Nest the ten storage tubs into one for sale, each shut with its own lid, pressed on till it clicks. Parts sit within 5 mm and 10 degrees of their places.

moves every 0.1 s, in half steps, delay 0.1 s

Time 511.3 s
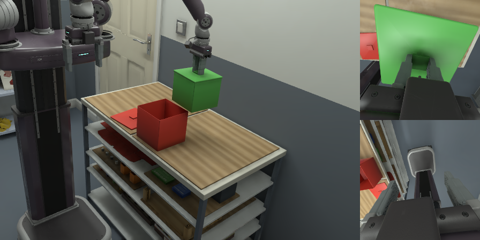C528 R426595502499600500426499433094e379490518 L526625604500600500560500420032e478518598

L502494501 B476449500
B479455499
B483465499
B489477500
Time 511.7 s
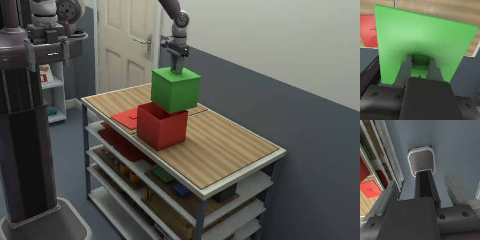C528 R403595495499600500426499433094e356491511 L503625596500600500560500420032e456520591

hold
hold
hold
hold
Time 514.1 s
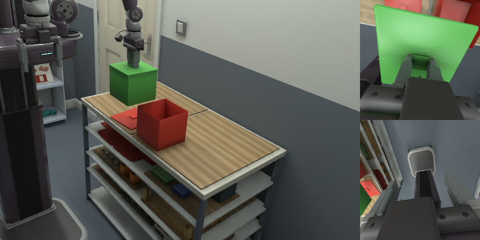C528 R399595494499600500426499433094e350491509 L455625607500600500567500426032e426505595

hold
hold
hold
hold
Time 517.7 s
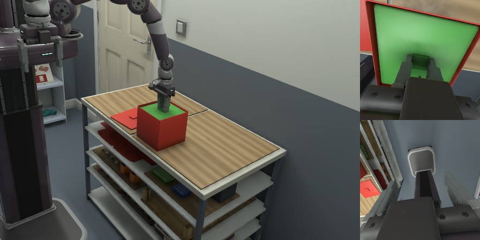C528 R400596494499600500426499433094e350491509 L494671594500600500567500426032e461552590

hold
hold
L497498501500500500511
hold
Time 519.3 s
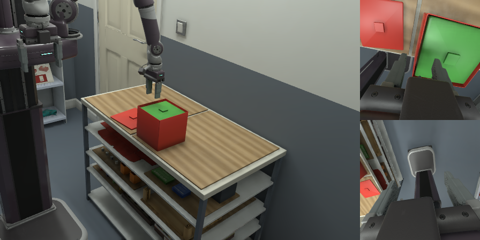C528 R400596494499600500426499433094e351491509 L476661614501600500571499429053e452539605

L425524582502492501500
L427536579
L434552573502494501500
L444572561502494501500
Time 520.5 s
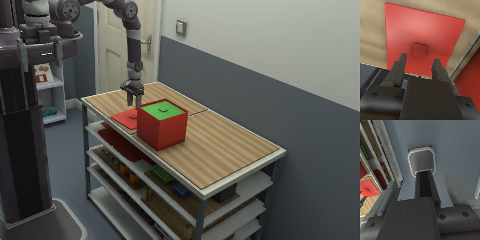C528 R399595494499600500426499433094e350491509 L454693638500600500575500434053e443567628

L498498499
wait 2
L499498497
L501498498
L501498498
hold
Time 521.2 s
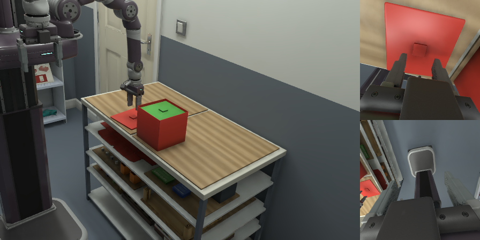C528 R399595494499600500426499433094e350491509 L454693638501600500575500434053e443567628

hold
hold
L498512499
L496528499
L496542499
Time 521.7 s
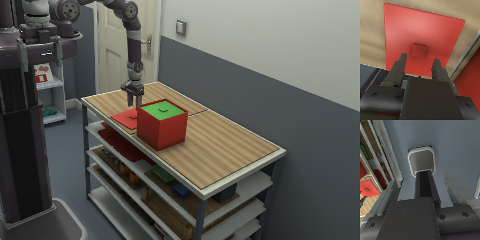C528 R399595494499600500426499433094e350491509 L454694638501600500575500434053e443568628

L496546499
L498542499
L498534499
L498524499
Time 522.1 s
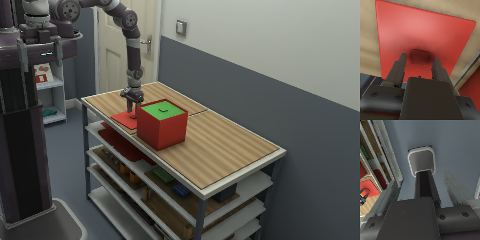C528 R399595494499600500426499433094e350491509 L454704638500600500575500434053e442578628

L498516499
hold
L498500499
L498500499500500500460
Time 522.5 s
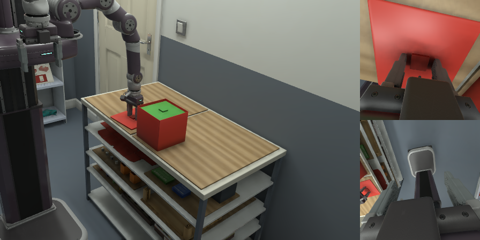C528 R399595494499600500426499433094e350491509 L454707638500600500575500434053e442582628

L498500499500500500460
L498500499500500500460
hold
hold
hold
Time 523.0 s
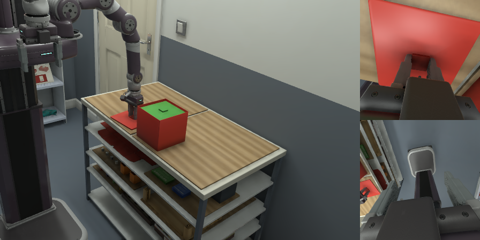C528 R399595494499600500426499433094e350491509 L454707638500600500575500434034e442582628

L498482499
L497460498
L493432493
L488410485
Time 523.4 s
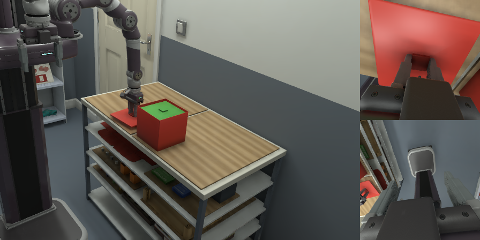C528 R400595494499600500426499433094e350491509 L453702638500600500575500434033e443578628

Re500500500 L481400475499502502500e492402483
Re499500502 L476398464499504502500e478404468
Re499500502 L475400452500504500500e471406454
Re499500502 L474406442500506500500e474412446
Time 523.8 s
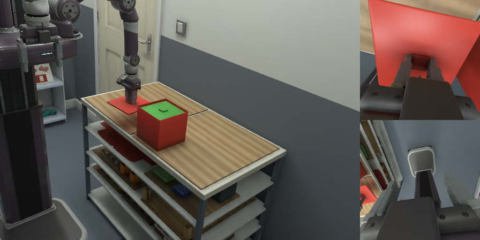C528 R399595494499600500426499433094e350491509 L450681632501600501574500433033e441557624

Re499500502 L484412434499506502500e476418438
Re499500502 L498418428499506502500e481424432
Re499500502 L518422427499508502500e491430431
L534426429499508502500
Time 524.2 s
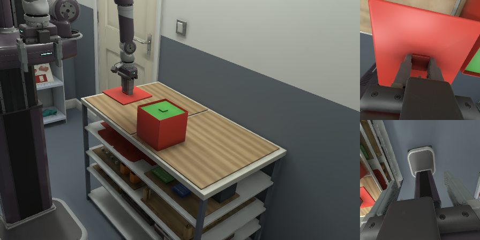C528 R399595494499600500426499433094e350491510 L449660616501600501570500429033e435535607

L543436440497506501500
L546448454498504499500
L537462470498504499500
L525476481
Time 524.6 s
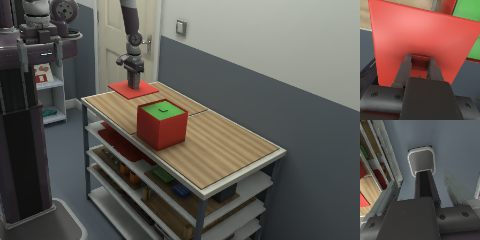C528 R400595494499600500426499433094e350491510 L457650606500600501568501427033e435527599

L512486489
L502494497
hold
hold
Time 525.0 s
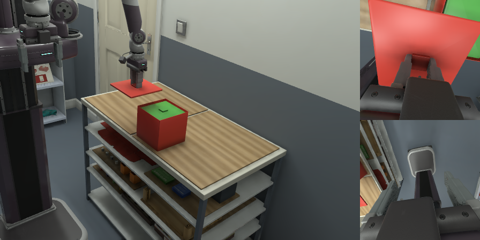C528 R399595494499600500426499433094e350491510 L460648605500600500567500426033e436525597

L513502495
L532506488
L554512481
L569518476
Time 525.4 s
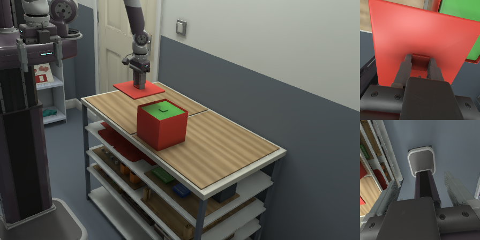C528 R399595494499600500426499433094e350491510 L465649603500600500568500426033e438527596

L581524473
L588526470
L581530470
L567532475
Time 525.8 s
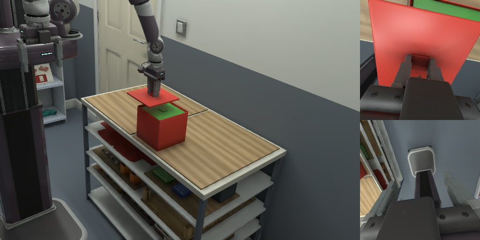C528 R400595494499600500426499433094e350491510 L483655598500600501567501426033e448536592

L548534482
L531532490
L515528496
L506522499
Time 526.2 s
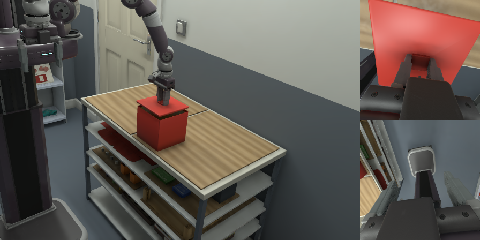C528 R400595494499600500426499433094e350491509 L493663594500600500568500426033e454546589

L500516500
L497512501
L497510501
L497508501
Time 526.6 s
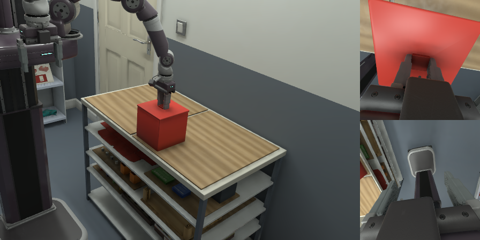C528 R399595494499600500426499433094e350491509 L493667594500600500567500426033e456550589

hold
L498500499
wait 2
L498508499
L498514499
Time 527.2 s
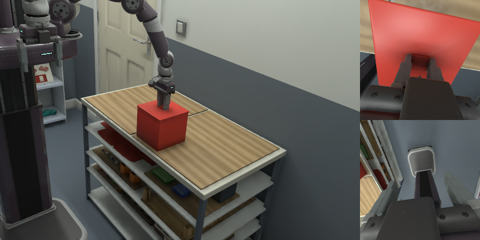C528 R399595494499600500426499433094e350491509 L493668594500600500567500426033e456552589

L498520499
L498526499
hold
hold
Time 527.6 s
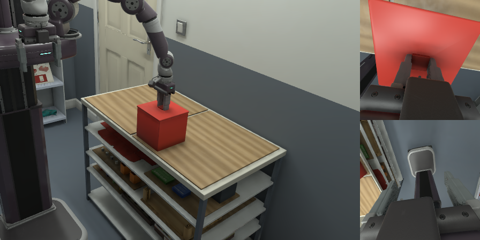C528 R398595494499600500426499433094e350491509 L493668595500600500567500426033e457553590

hold
L500518500
L500510500
L500504500
L498500499
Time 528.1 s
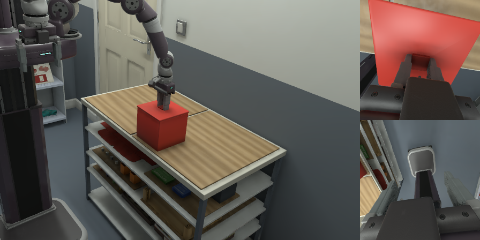C528 R399596494499600500426499433094e350491509 L493668595500600500567500426033e456552590

L498498499
hold
hold
hold
hold
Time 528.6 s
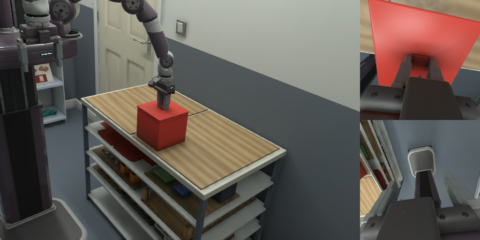C528 R399595494499600500426499433094e350491509 L493668595500600500567500426033e456552590

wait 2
L497498501500500500511
hold
L496496499
L498484499
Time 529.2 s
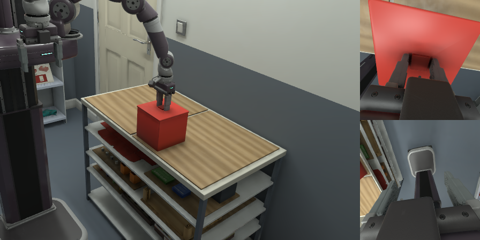C528 R400595494499600500426499433094e350491509 L493668595500600500567500426045e456552590

L500466500
L496444499
L490426501
L479428498
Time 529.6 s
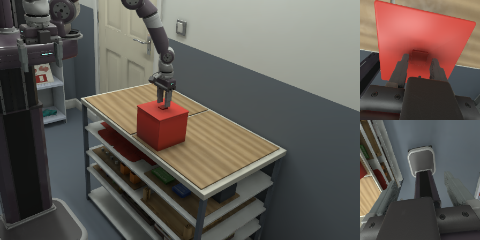C528 R400595494499600500426499433094e350491509 L494662594500600500567500426044e455546589

L471440497500500500516
L468460498
L468480498
L478492497
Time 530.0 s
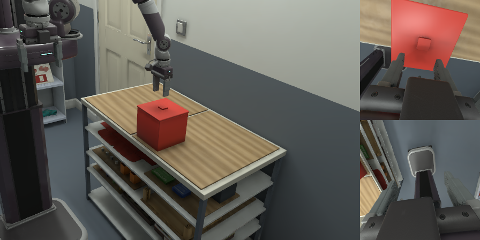C528 R399595494499600500426499433094e350491509 L489649594501600500567499426060e449534589

hold
L497498501
hold
hold
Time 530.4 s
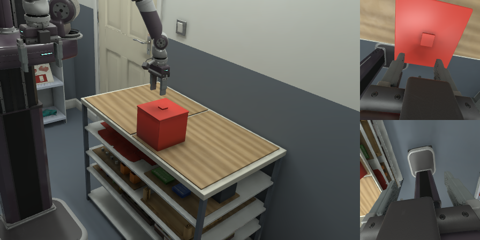C528 R400595494499600500426499433094e350491510 L486648594501600500567500426060e448532589

hold
hold
L494498501
hold
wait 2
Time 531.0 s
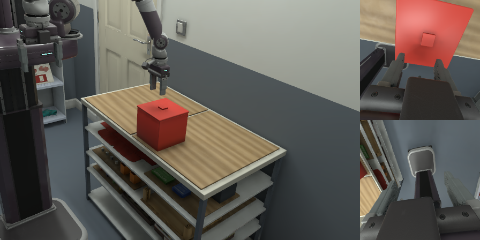C528 R400595494499600500426499433094e350491509 L486648594501600500567500426060e448532589

hold
hold
hold
hold
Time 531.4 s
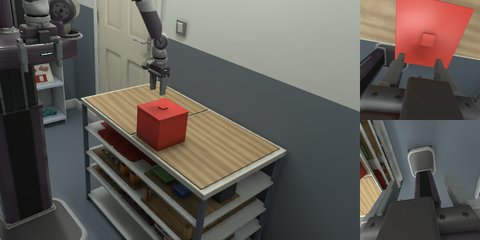C528 R400595494499600500426499433094e350491509 L486648594501600500567500426060e448532589

hold
hold
hold
hold
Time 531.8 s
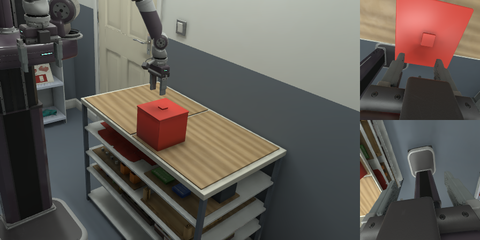C528 R400595494499600500426499433094e350491509 L486648594501600500567500426060e448532589

done
